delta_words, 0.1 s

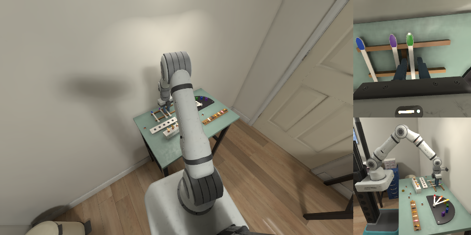R -79 685 669, 0 100 0, 82 0 57, 24. Camera 706, 0 76 65, 100 0 0

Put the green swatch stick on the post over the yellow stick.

R right 0 close 24
